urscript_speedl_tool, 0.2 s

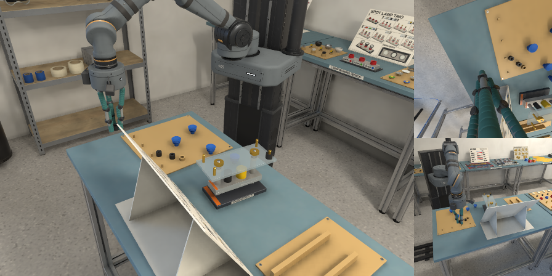R -284 522 889, -1 100 -1, 49 1 87, 19. Base. Camera 678, 1 54 84, 100 -2 0

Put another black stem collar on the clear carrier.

speedl(in_tool([-0.231, -0.009, -0.050, -0.01, 0.01, 0.01]), a=5)
rq_move(229)
set_base([0.000, 0.000, 0.00])
